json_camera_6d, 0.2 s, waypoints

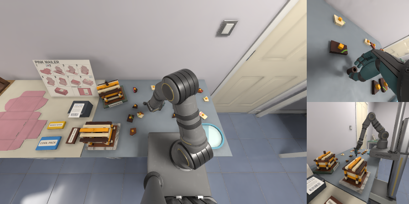R 53 43 810, 0 53 85, 61 -67 42, 27, tips 13 20 105, 18 59 105, 3 59 106. Base. Head 0 58. Camera 744, 0 -53 -85
{"arm": {"position": [0.053, 0.043, 0.810], "rotation": [-0.792, -0.517, 0.325, 0.610, -0.672, 0.420], "gripper": 0.027, "thumb": [0.013, 0.020, 0.105], "index": [0.018, 0.059, 0.105], "middle": [0.003, 0.059, 0.106]}, "base": [0.000, 0.000, 0.000], "head": [0.000, 1.014]}

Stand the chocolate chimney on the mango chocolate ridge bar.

{"arm": {"position": [0.053, 0.048, 0.818], "rotation": [-0.793, -0.516, 0.323, 0.609, -0.673, 0.420], "gripper": 0.016, "thumb": [0.013, 0.026, 0.105], "index": [0.018, 0.055, 0.105], "middle": [0.003, 0.054, 0.106]}, "base": [0.000, 0.000, 0.000], "head": [0.000, 1.013]}
